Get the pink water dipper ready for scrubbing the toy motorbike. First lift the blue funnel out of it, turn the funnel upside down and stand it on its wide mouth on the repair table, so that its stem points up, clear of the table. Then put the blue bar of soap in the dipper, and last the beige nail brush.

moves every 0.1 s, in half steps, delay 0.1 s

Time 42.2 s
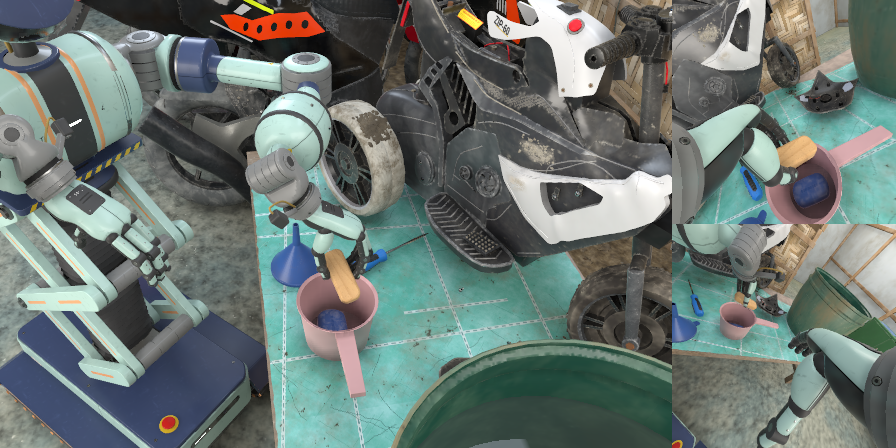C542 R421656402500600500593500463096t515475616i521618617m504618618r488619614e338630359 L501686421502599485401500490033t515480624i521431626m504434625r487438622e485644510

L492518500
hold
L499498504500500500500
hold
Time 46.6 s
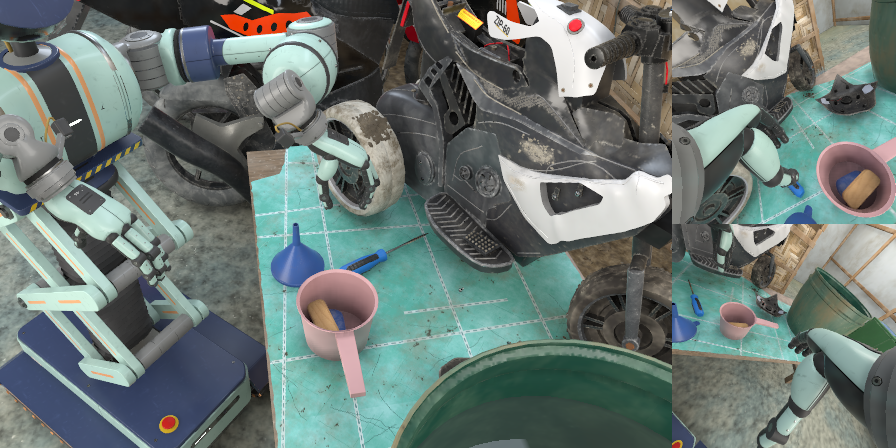C542 R422656402500600500593500463096t515475616i521618617m504618618r488619614e338630359 L505666445501599486400500491043t515482624i521424626m504424625r487424622e488634532

hold
hold
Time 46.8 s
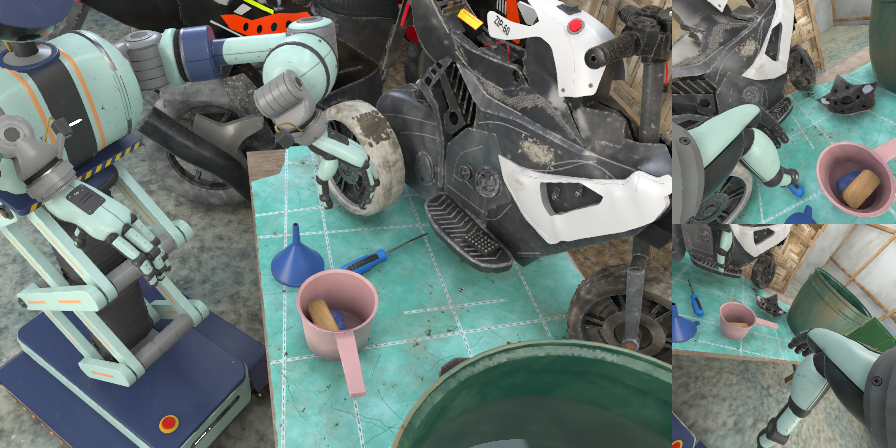C542 R422656402500600500593500463096t515475616i521618617m504618618r488619614e338630359 L505666445501599486400500491043t515482624i521424626m504424625r487424622e488634532

hold
hold
hold
hold
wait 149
done
